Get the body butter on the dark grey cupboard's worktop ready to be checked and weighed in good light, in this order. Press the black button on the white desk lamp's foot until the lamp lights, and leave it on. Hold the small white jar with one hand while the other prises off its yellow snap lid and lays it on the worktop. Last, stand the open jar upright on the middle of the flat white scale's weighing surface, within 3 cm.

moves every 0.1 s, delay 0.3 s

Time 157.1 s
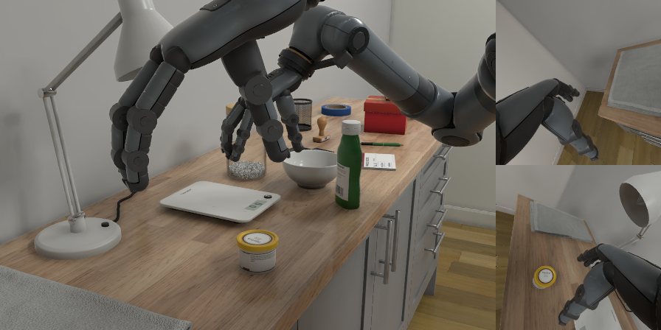C518 R508561475499600500406499465096t517487622i529606624m506607625r482607621e603559512 L493530353500600500594500535096t517513622i529394623m506393625r482393621e579498300

hold
Rt507504501i500503499m500501500
Rt537526501i501512494m500509498r500504499
Rt558556488i503527483m500525493r499513495
Rt550581467i504531477m500533487r497527485
Rt510587454i503523481m500529484r497530480
Rt482564463m500520484
Rt481530483i501506494m500509491
R500500500t491507497m500502499r500502498
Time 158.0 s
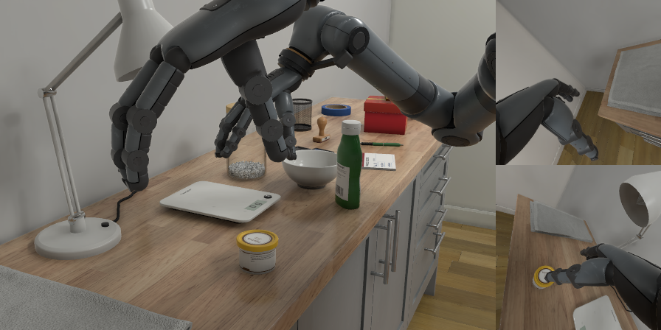C518 R508561475499600500406499465074t577539611i532628611m506631618r481621615e603559512 L493530353500600500594500535096t517513622i529394623m506393625r482393621e579498300

Rt496495508i499495504m500475517r501488510
Rt490489514i498487511m500419515r505444521
Rt481484516i497474518m500396475r509405494
Rt476483511i498480513m500425445r507415452
Rt484489505i499486507m500471452r503455444
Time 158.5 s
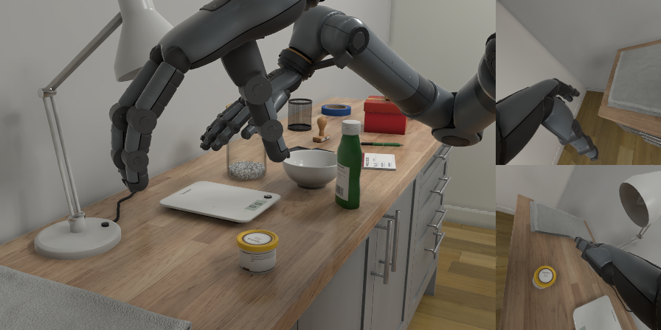C518 R508561475499600500406499465026t563598578i533638602m506644610r479639603e603559512 L493530353500600500594500535096t517513622i529394623m506393625r482393621e579498300

Rt492495501i499493503
Rt497497502m500500493
Rt498498502m500501494r500501494
Rt498499501
Rt499500499m500500498 Lr501511502
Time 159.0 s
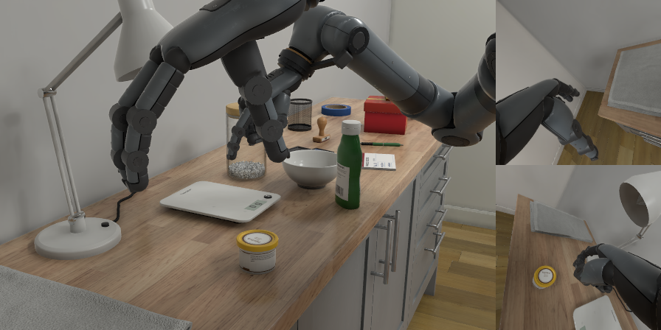C518 R508561475499600500406499465000t538579594i530611620m506540570r487537566e603559512 L493530353500600500594500535096t517513622i529394623m506393625r482393621e579498300

Lr504542495
Rt500500499 Lr505563468
Lr504551450
Lr501523457
hold
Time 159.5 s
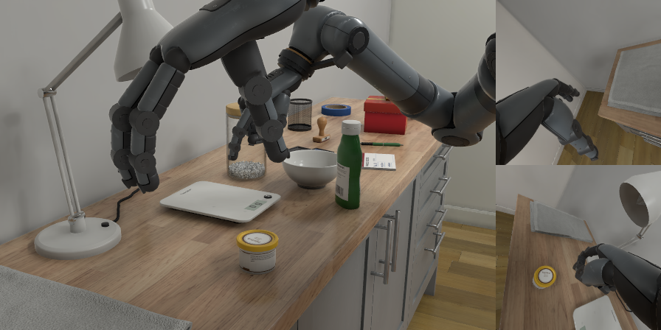C518 R508561475499600500406499465000t535578595i529610621m506540565r487538560e603559512 L493530353500600500594500535096t517513622i529394623m506393625r484410623e579498300

Lr500501493
Lr500499495
R496502501500502500500
R489506503500504501500
R478512507500507502500
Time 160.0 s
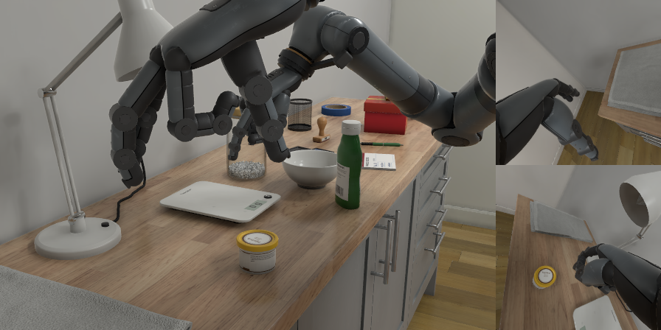C518 R508561475499600500406499465000t535578594i529610621m506540565r487538560e603559512 L493530353500600500594500535096t517513622i529394623m506393625r487461571e579498300

R466518510500511503500
R458522512500514504500
R455524513500515505500
R454525513500515506500
R454525513501515506500
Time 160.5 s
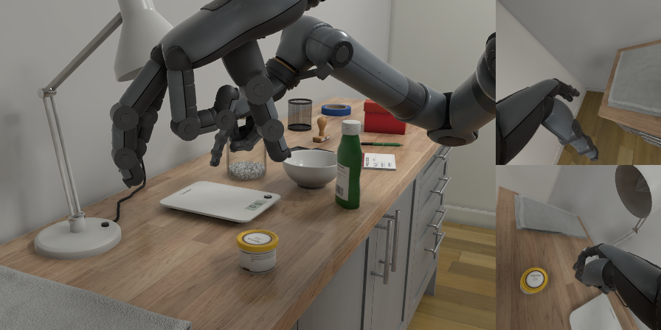C518 R499566478497600500403497475000t535578594i529610621m506540565r487538560e600559512 L493530353500600500594500535096t517513622i529394623m506393625r487460567e579498300

R455524513501515505500
R454524513500516505500
R455525512500515505500 L500500500
R457525511500513505500
R463523509501510504500
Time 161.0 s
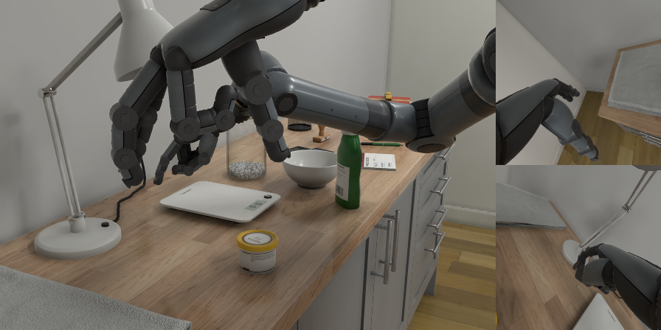C518 R474579485489599502401489503000t535578594i529610621m506540565r487538560e586561509 L493530353500600500594500535096t517513622i529394623m506393625r487460567e579498300

R471522507501506503500
R479518505
R487513504500501501500
R494507502
hold
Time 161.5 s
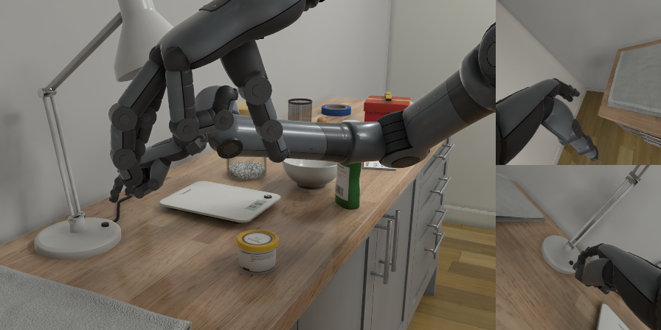C518 R452592491484599504404483524000t535578594i529610621m506540565r487538560e571566499 L493530353500600500594500535096t517513622i529394623m506393625r487460567e579498300

hold
R500500500
R498505500
R496510500
R496514500
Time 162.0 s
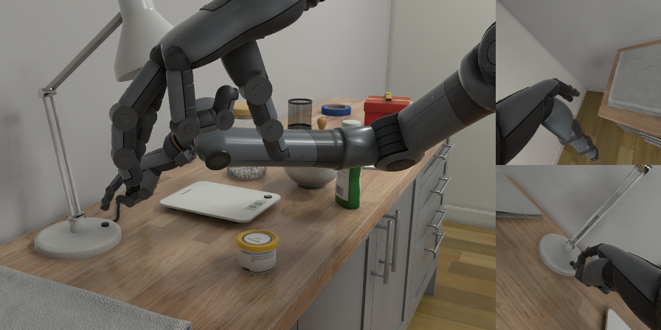C518 R449595492483598504405483525000t535578594i529610621m506540565r487538560e569566497 L493530353500600500594500535096t517513622i529394623m506393625r487460567e579498300

R497515500
R499513500
R500510500
R501508500
R501508500
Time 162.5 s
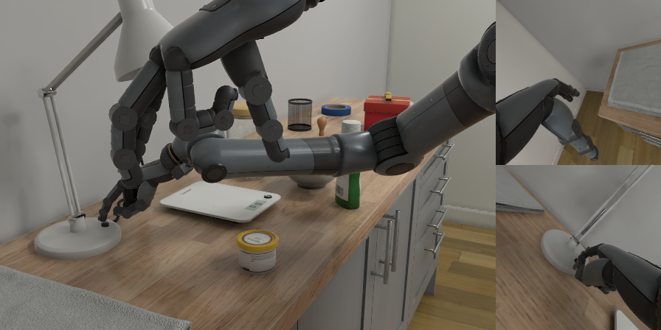C518 R447602493483599504405483525000t535578594i529610621m506540565r487538560e568568496 L493530353500600500594500535096t517513622i529394623m506393625r487460567e579498300

hold
hold
hold
R501501500i500497501 L498505507500501500500t500495501i500504501m500505500
R502494500 L497511515501502500500
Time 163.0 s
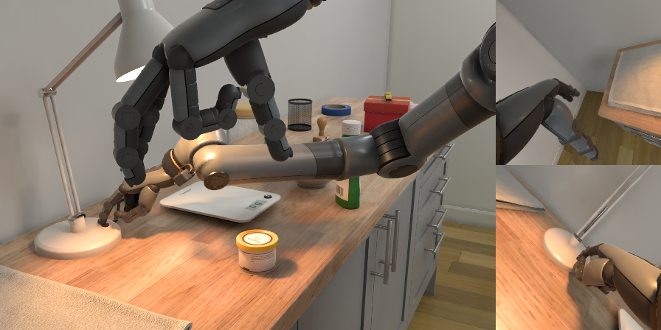C518 R447603492481598505405481525000t535578594i530612620m506540565r487538560e569569495 L494530353500600500594500535096t517513622i529394623m506393625r487460567e579498300

R505485500499500498500 L496519526502503500500t500493502i500504501m500505500
R510477499497500499500e507492512 L497524533503505501500t500494501i499505500m500505500
R521476497492499501500i500501500 L498527537503505501500m500505500
R532482496488498501500i500501500 L498528538503505501500t500498500
R539488495485498501500 L498530541503506501500
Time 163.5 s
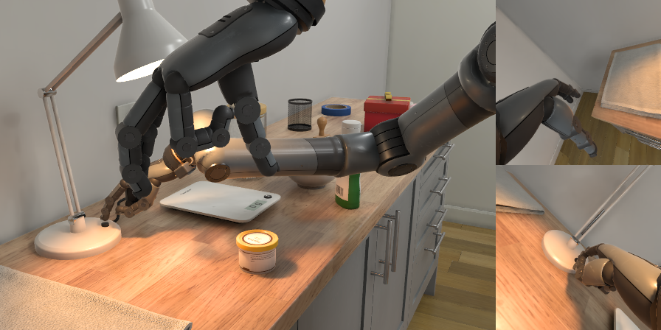C518 R449599492483598503405482525000t535578594i529609621m506540565r487538560e569568496 L492536361500600502595499531092t517507623i529399625m506399625r487460567e577499302

R542492494482498502500 L497531542503506501500
R544493493481498502500 L496532542504506501500t500504499i500501500
R544493493481497502500 L496532542504506501500t500498501i500504501m500503500r500500499
R543493493482497502500 L496530540503505502500t500499500i500500501m500499500r500500499
R542494493482498502500 L497529539503505502500i500499500m500499500r500500501
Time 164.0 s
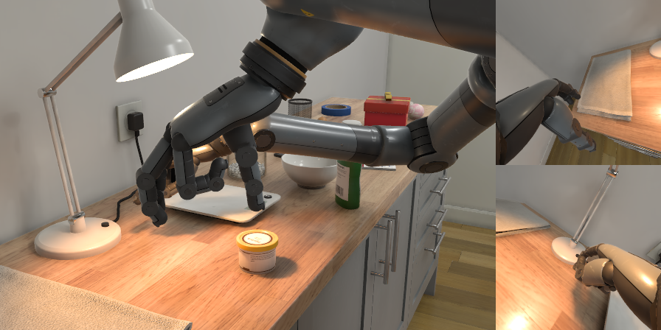C518 R468591488479595478405485526000t535578594i530610621m506540565r487538560e587569503 L491553384500600507598499521084t517503624i528403625m506403625r487460567e570507312

R542494493482498502500 L497528537503505501500r500500501
R544494493481497502500 L497527535503505501500
R543495492481497502500 L498520527503504501500
R541497492482498502500 L499513518502503501500
R532504491486498501500 L499506508
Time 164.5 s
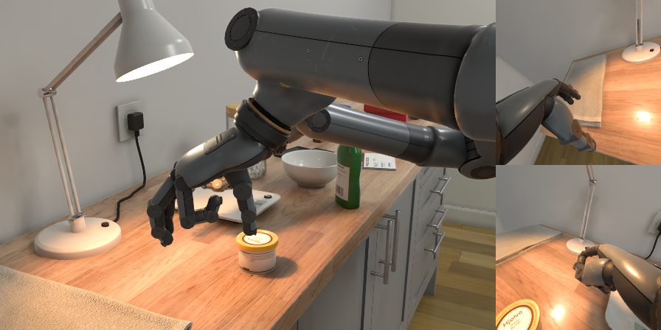C518 R491587483477582447404489525000t535578594i530610621m506540565r487538560e612571501 L489569406499599513599499511084t517503624i528403625m506403625r487460567e564515325

R522512490490498501500
R510515491494499501500
R503514493 L500500500
R500509496
hold
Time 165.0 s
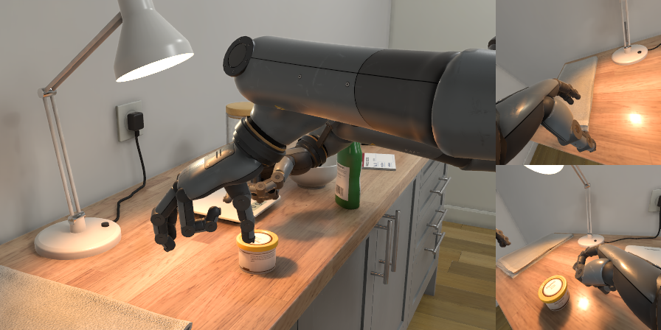C518 R508589477477565427403492524000t535578594i530610621m506540565r487538560e631571494 L488574412499599515600500507084t517503624i528403625m506403625r487460567e562519332

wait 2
Rt500498502
Rt499484516i500499501m500499512
Rt494457529i500498502m500511540r500500502
Rt488432527i500497502m500542555r500501504
Rt485432513i500496502m500564544r500502506
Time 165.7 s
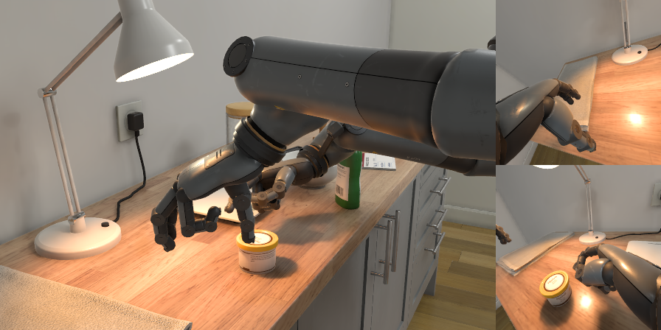C518 R508592476477564427403493524000t535577595i530610621m506540565r487538560e632573492 L488574412499599515600500507084t517503624i528403625m506403625r487460567e562519332

Rt487450500m500555519
Rt492473495r500501503
Rm500511499
hold
hold
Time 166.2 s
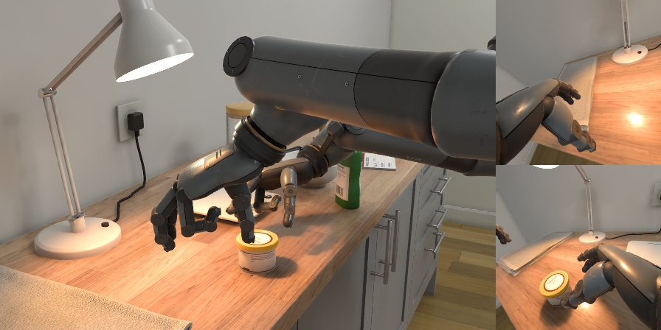C518 R508592476477564427403493524086t521499625i529606623m506596626r487539565e632573492 L488574412499599515600500507084t517503624i528403625m506403625r487460567e562519332

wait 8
R499502497t500510502i500497501m500496500
R498505494i499491501m500490500
R498507491t500509502i500498500m500498500
R498508489t500521502i500493502m500492501r500501498
R497509488t500501500i500497500m500496500r500501500
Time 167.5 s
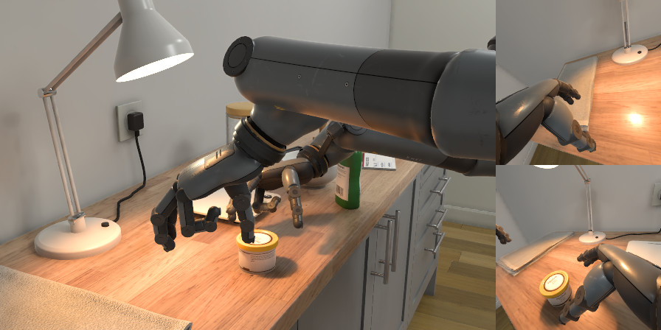C518 R508592475477564427403493524096t517489622i529605624m506606625r487540566e632573492 L488574412499599515600500507084t517503624i528403625m506403625r487460567e562519332

R497510487t500506501i500493501m500495500
R497510487t501517499i499488500m500490499r500500498
R497510488t500497498i500500499m500497499r500500501
R497509489t500494498i500500499m500495500
R497508489t499489499i500500499m500495500
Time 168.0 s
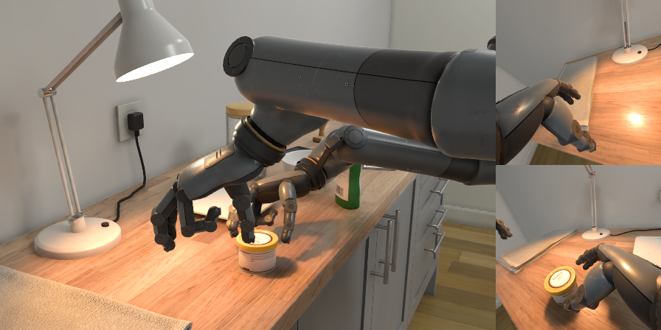C518 R506597469477564427403493524076t517503625i528595626m506596625r487541566e631575489 L488574412499599515600500507084t517503624i528403625m506403625r487460567e562519332

R498507491i500496500
R499506493i500495500m500495500
R499503497i500495500m500495500
R500501499t500499500i500496500m500495500
Ri500495500m500495500
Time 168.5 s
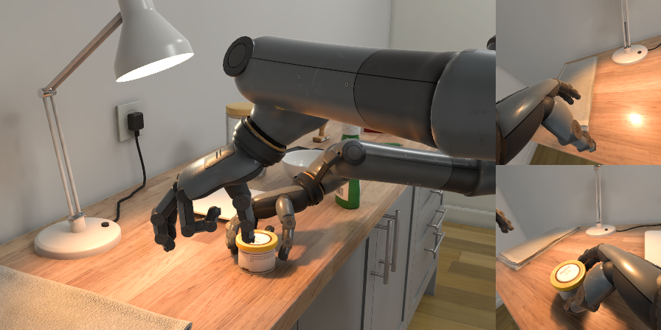C518 R504602463477564427403493524069t517503624i527590625m506587624r487541567e629578486 L488574412499599515600500507084t517503624i528403625m506403625r487460567e562519332

Ri500495500m500495500
Ri500495500m500495500
Ri500495500m500495500
Ri500495500m500495500
Ri500495500m500495500
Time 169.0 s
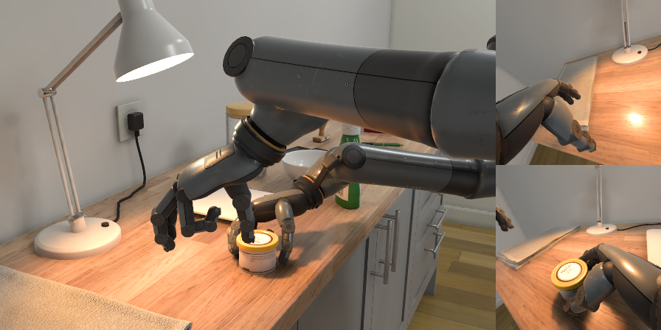C518 R504603463477564427403493524063t517502624i527582625m506579625r487541567e629578486 L488574412499599515600500507084t517503624i528403625m506403625r487460567e562519332

Rt500499500i500495500m500495500
Rt500508500m500497499
Rt501526499i499490498m500491497r500500497
Rt502542495i499484496m500485494
Rt503544493i498481495m500482493r500500497
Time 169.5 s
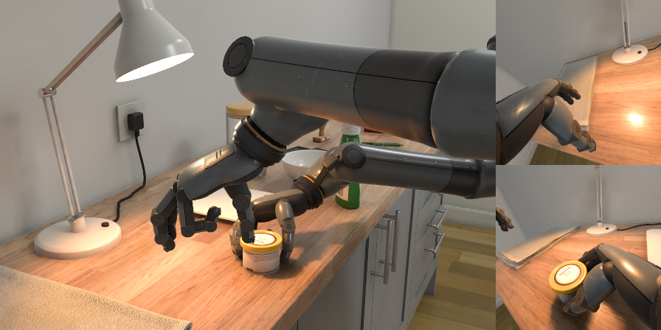C518 R504603463477564427403493524058t517500624i526576625m506573625r487541567e629578486 L488574412499599515600500507084t517503624i528403625m506403625r487460567e562519332

Rt504545491i498478494m500479492r500500497
Rr500500497
R500498499r500500497
R500494499r500500497
R498490495
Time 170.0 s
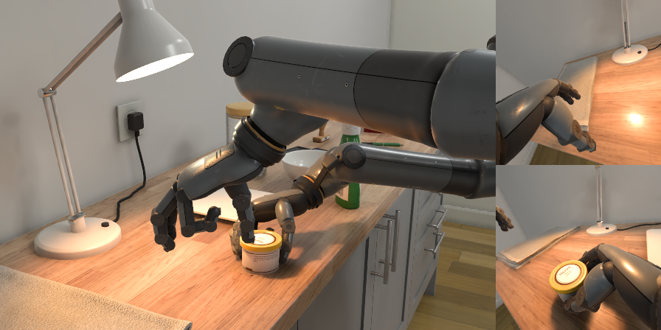C518 R504603463477564427403493524053t516504624i526575625m506572624r487541563e629578486 L488574412499599515600500507084t517503624i528403625m506403625r487460567e562519332

R495489489r500501497
R490490478
R487493470500501500500
R485496466r500501499 L500502500
R484497464500501500500 L500503501
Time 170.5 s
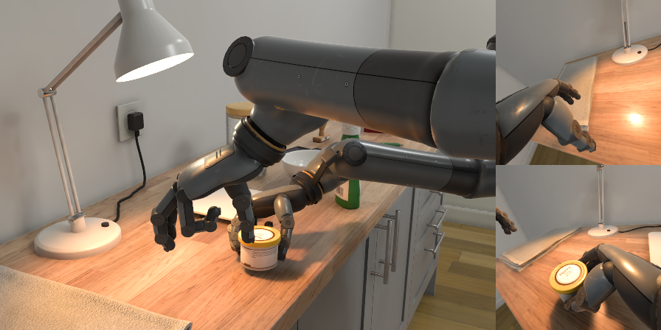C518 R503600460477564427403493524053t516504624i526575625m506572624r487541559e628579485 L488574413499599515600500507084t517503624i528403625m506403625r487460567e562519332

R484497463 L501506504e500508503
R484497463500501500500 L502509507e500508504
R485497464e481510486 L502512508
R486498467500501500500e482507492 L501514509
R490498476e487504495 L502515510
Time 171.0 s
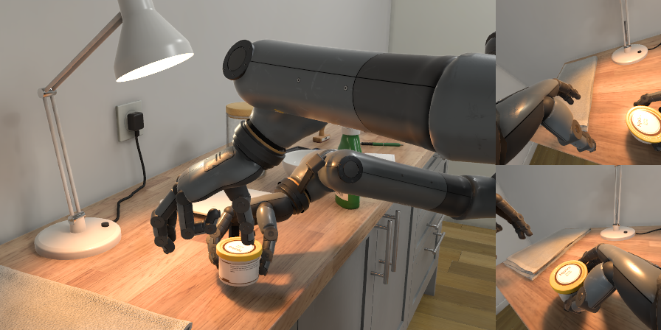C518 R495598442476564427404493526053t516504624i526575625m506572624r486543557e619586476 L488575413499599515600500507084t517503624i528403625m506403625r487460567e562520332

R494498485e492502497 L502513509
R497499493e496500500 L502509507
R500499498e499500501 L501506504
Re501500500 L501503502
L501501501
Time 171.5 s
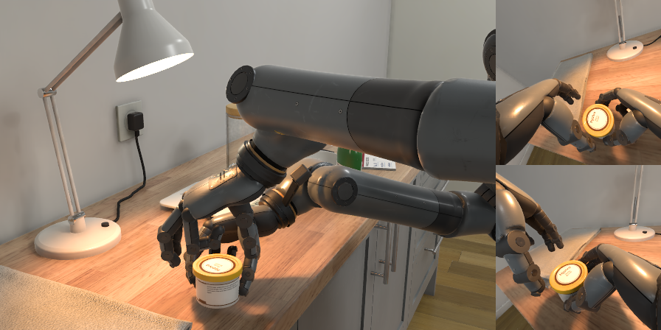C518 R488597427475564428404493527053t516504624i526575625m506572624r486543557e611590471 L489583418499599515600500507084t517503624i528403625m506403625r487460567e562524337

Rt506544491
hold
hold
L500502501
L500504502
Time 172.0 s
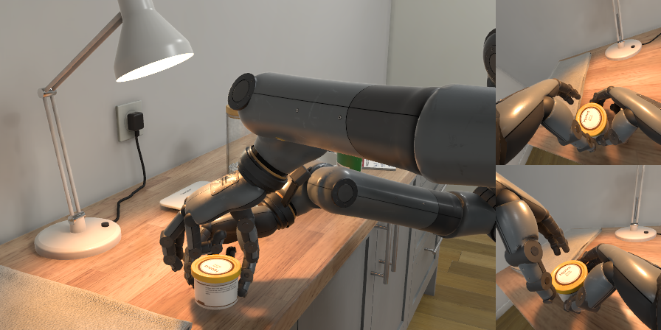C518 R488597427475564428404493527053t516504624i526575625m506572624r486543557e610590471 L490585419499599515600500507084t517503624i528403625m506403625r487460567e562524338

L500507503
L500508504t500499500i500503500m500503500
L500509503t500496500i500505500m500505500
L500508502m500505500
L500506501i500505500m500505500
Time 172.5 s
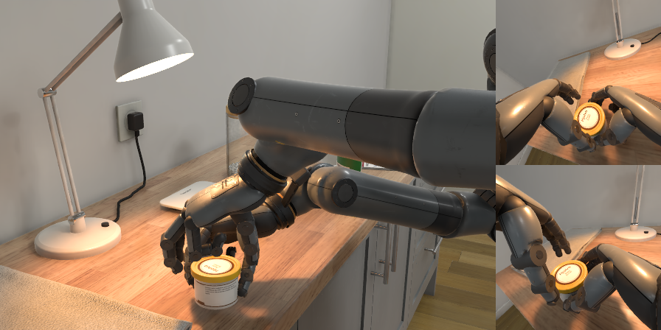C518 R488597427475564428404493527053t517504624i526575625m506572624r486543557e610590471 L490586420499599515600500507084t517503624i528403625m506403625r487460567e562525339

L501504500t500497500i500505500m500505500
L501502500i500505500m500505500
Lt500497500i500505500m500505500
L500500500t499497500i500499500m500505500
Lt499502500i500499500m500505500
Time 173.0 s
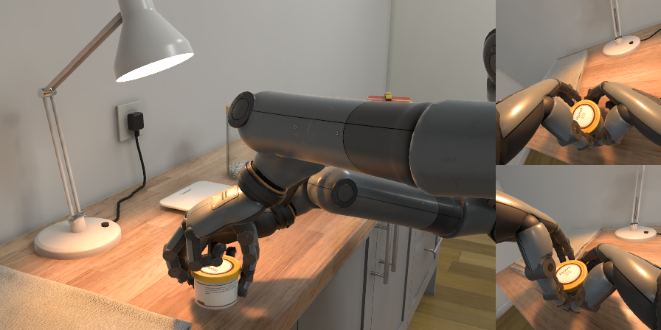C518 R488597427475564428404493527053t517504624i526575625m506572624r486543557e610590471 L490590421499599515600500507072t517499624i527411625m506410625r487460567e562527341

Lm500505500
Rt504544492 Lt500494500i500504500m500503499r500500499
Lt501476499i499512500m500510498r500500497
Lt502461495i499519499m500517496
Lt503458492i498521498m500520495r500500497
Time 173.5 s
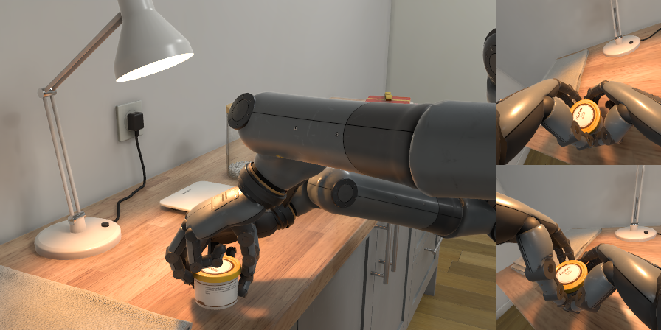C518 R488597427475564428404493527053t517504624i526575625m506572624r486543557e610590471 L489590421499599515600500507068t517499624i527411625m506416625r487460567e562527341

L500499500t504458491i498523497m500521494r500500497
L500498500r500500497
L500496500499500500500r500500497
L500493500498500500500t505458492m500521495r500500497
L500491501498500500500
R500501500 L501488501497500500500r500499497
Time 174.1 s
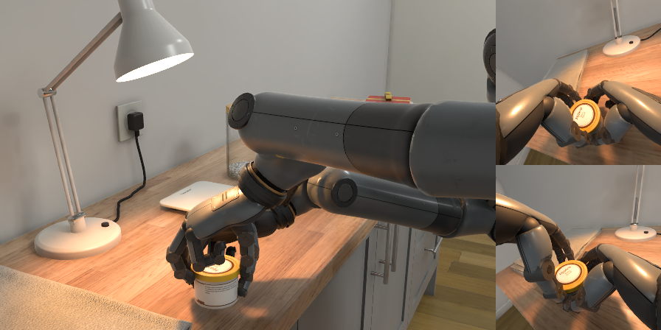C518 R488597427475564428404493527053t517504624i526575625m506572624r486543557e610590471 L490590421499599515600500507061t515494624i527414625m506418624r487460562e562527341

L501487501496500499500
L501486501496500499500
L500488501497500500500t505458491r500499499
L500493500498500500500
Rt503544492m500480493
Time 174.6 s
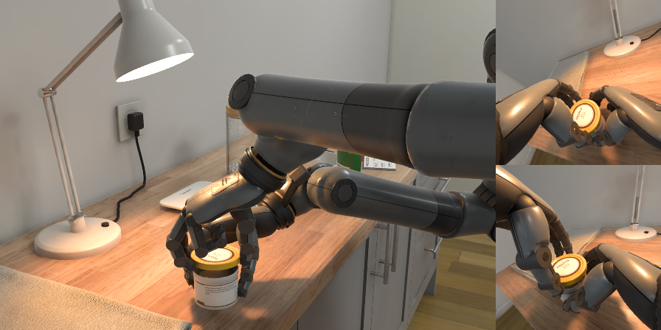C518 R488597427475564428404493527053t517504624i526575625m506572624r486543557e610590471 L490585421499599510600500507061t515494624i527414625m506419624r487459558e561523343

hold
hold
R501499505 L501500500
R502499512 L502499501
R503498523 L503499502
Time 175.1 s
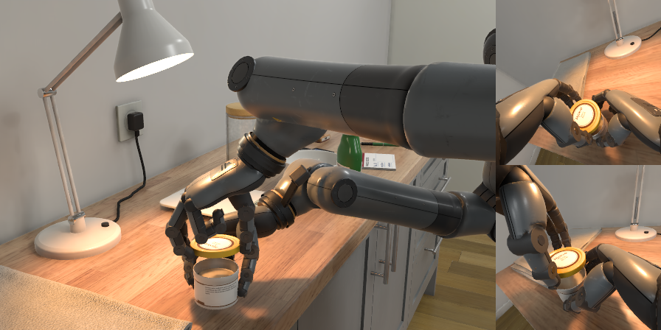C518 R488597427475564428404493527053t516504624i526575625m506572624r486543557e610590471 L489582422499600507600500507061t516494624i527414625m506419624r487458557e561521344

R503497531500501500500 L503499503
R503496533500504500500 L504499503
R501495529500507500500 L504499503
R500494524500511500500 L503504502
R498493521500515501500 L503511502
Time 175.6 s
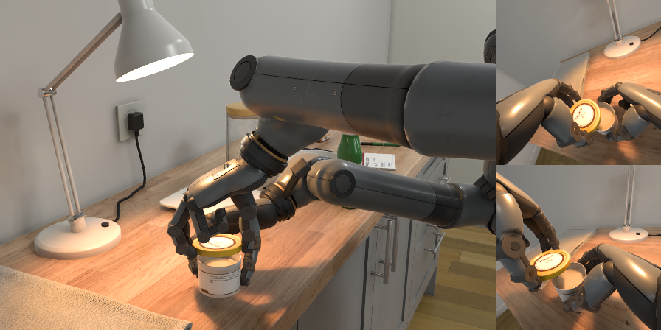C518 R489596436475564428404493527053t516504624i526575625m506572625r486543557e612587477 L490582422499600507600500507061t516494624i527414625m506419624r487458557e561521344

R497494521500517500500e507505481 L503522502
R497494523500518500500e505503489 L503530503
R498495529500517500500e505500498 L503535504
R498496535500516500500e505496508 L503534503t506458491r500499500
R498497543501516500500e504495510 L503529502
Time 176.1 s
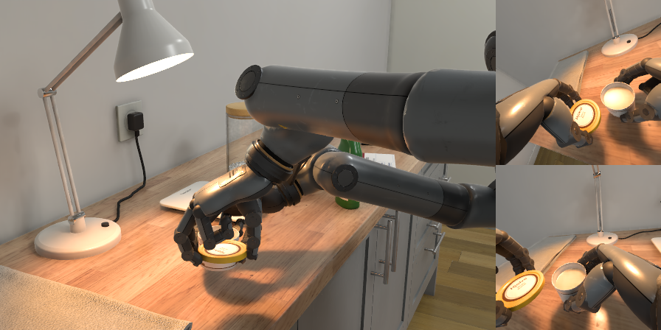C518 R488593450459564435413493548053t516504624i526575625m506572625r486543557e617588472 L492587424500600507600500507061t516494624i527414625m506419624r487458557e561523345

R499498549501516500500e503497508 L501523500t504468496i499517499m500515497
R499498549500516500500e501499503 L501516500t500489500i500506500m500505499r500501500
R499498548500516500500e498501498 L500510500t498500500i500499500m500499500
R499499547500515500500e496501501 L500506500t498501500i500499500m500499500
R499499547500515500500e494501502 Lt499501500i500498500m500498500
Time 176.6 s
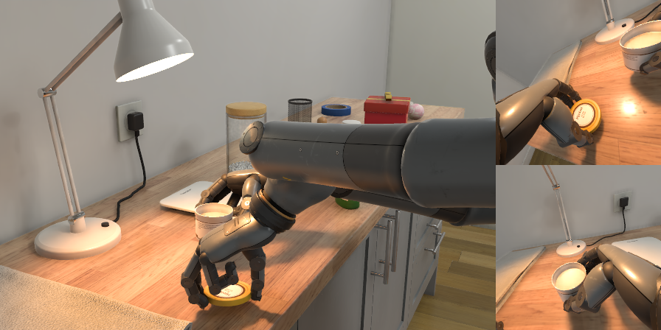C518 R486591471442564451431493572053t516504624i526575625m506572625r486543557e619587475 L493603425500600507600500507061t518494624i527414625m506419624r486457557e563531349

R498498550501516500500e490503499 Lt500501500i500498500m500497500
R497499550501516500500e487504497 Lt500504499i501495500m500492500r500500502
R498499549500516500500t506544491e485504498 L500498499t501508499i501490500m500485500r500501505
R498499547500515500500 L500493499t501507500i501491500m500481501r500502506
R498501544501514500500 L502485498t501503500i500496500m500489500r500501506
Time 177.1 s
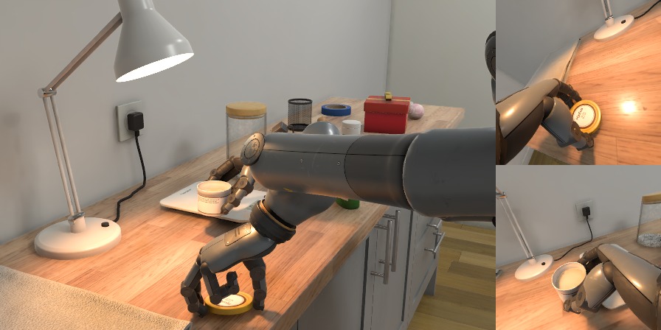C518 R486590499430564470455493589053t516504624i526575625m506572625r486543557e616587475 L493606425499600507600500507067t516498624i527411625m506417624r487458557e563532350

R499503539501513500500 L505479495m500498500r500500505
R499508531500512500500 L510476488i500501500m500503500
R499512524500510500500 L516475481i500501500r500500502e499488470
R499511515501507500500 L519476476e501489466
R500508507501505500500 L520479476m500501500
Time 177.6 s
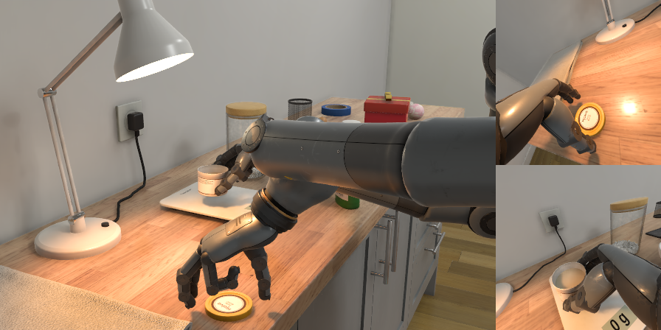C518 R485591525424564490481493598053t517504624i526575625m506572625r486543557e607589474 L494601424499600507600500507087t517505623i528402625m506399624r487460565e562529347

L517484481
L511489488
R500499500 L506494494
hold
hold
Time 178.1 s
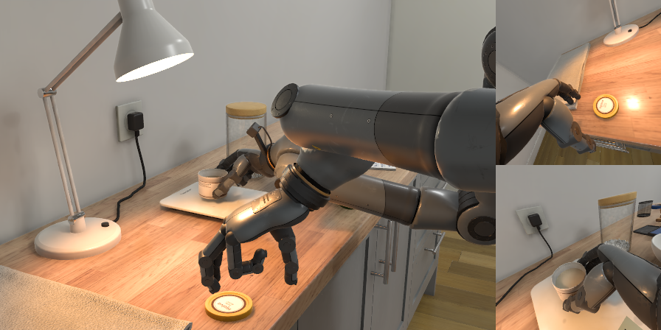C518 R484596533424564499493493599053t517504624i526575625m506572625r486543557e602590472 L503589413499600507600501507085t517504623i528403625m506402624r487460566e563523330

Rt503544492
hold
hold
hold
R501499500
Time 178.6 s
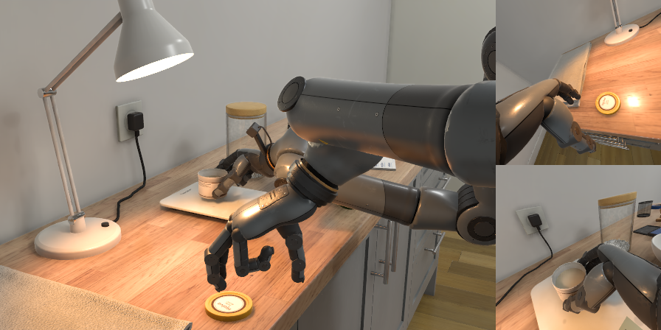C518 R484596533424564499493493600053t517504624i526575625m506572625r486543557e602590472 L505588412499600507600500507085t517504623i528403625m506402624r487460566e563522328

hold
hold
R500499500
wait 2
R501501500
R501503500t502523499i499489498m500489497
R500505499t499500500i500499500m500499500
R500504499t500499500i500501500m500501500
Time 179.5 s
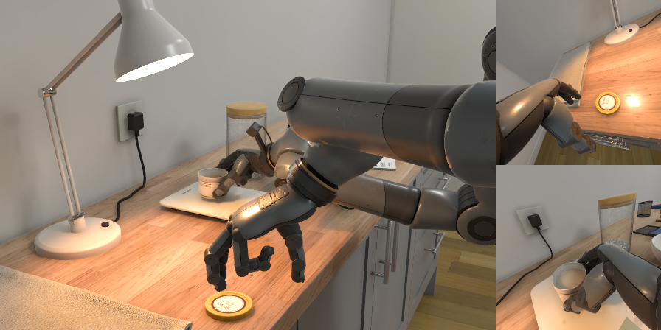C518 R484596533424564499493493599053t516504624i526575625m506572625r486543557e602590472 L505588412499600507600500507085t517504623i528403625m506402624r487460566e563522328

R500503500t500499500i500502500m500502500
Rt501500500i500502500m500502500
R501501500t500499500i500503500m500503500
Rt501496500i501511500m500512500r500499504
Rt501492500i501515500m500519500r500498506
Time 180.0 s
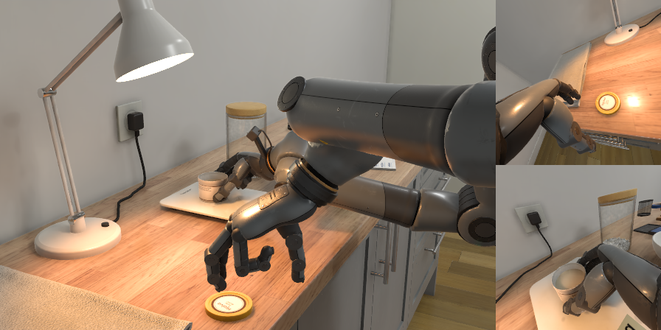C518 R484598533423564499493493599058t516501623i526577625m506573625r486543557e602591471 L505588412499600507600500507085t517504623i528403625m506402624r487460566e563522328

R501499500t501490499i502518500m500521500r500498507 L500500500
R502498500t500494500r500499505
R506494500t500499500m500507499r500500504e507498504
R511490501t500504501i500501500e513496509
R515487502e517495511
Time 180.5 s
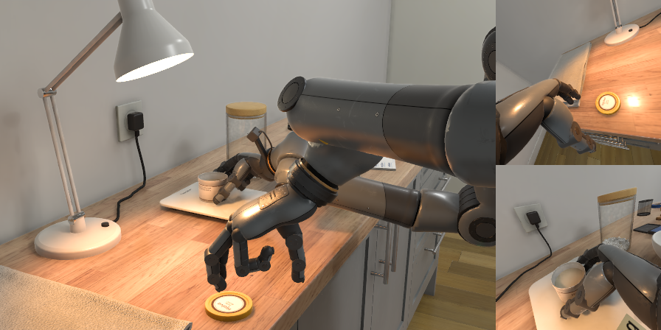C518 R484599533423564499493493599084t517493623i528594625m506593625r487540562e603591471 L505588412499600507600500507085t517504623i528403625m506402624r487460566e563522328

R516485501e516496508
R517481501e515496506
R518475502e515495507
R519470502e514494509
R518467502e512494510
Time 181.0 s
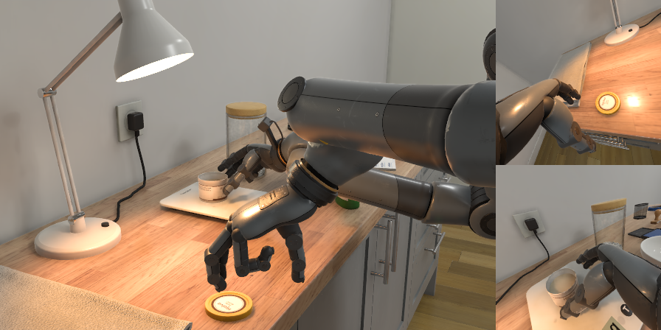C518 R490593533423564499493493599089t517494624i528599625m506600624r487540566e609589474 L505588412499600507600500507085t517504623i528403625m506402624r487460566e563522328

R515471502e509495509
R511479501e506496507
R507488500e504498504
Re502499502
hold
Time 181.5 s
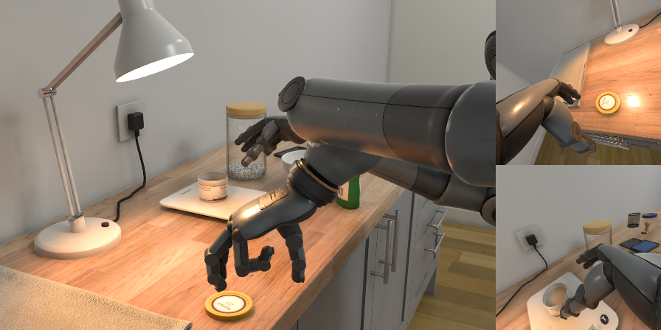C518 R500578534423564499493493599089t517494624i528599625m506600624r487540566e616586479 L505588412499600507600500507085t517504623i528403625m506402624r487460566e563522328

hold
R500499500
hold
hold
R500500500
hold
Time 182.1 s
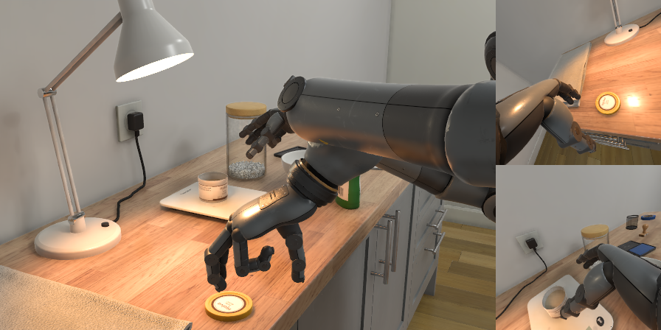C518 R502575534424564499493493599089t517494624i528599625m506600624r487540566e617585480 L505588412499600507600500507085t517504623i528403625m506402624r487460566e563522328

hold
hold
hold
hold
hold
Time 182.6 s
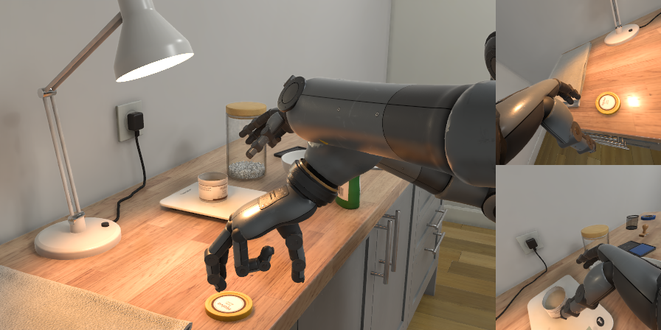C518 R502575534424564499493493599089t517494624i528599625m506600624r487541566e617585480 L505588412499600507600500507085t517504623i528403625m506402624r487460566e563522328

hold
hold
hold
hold
hold
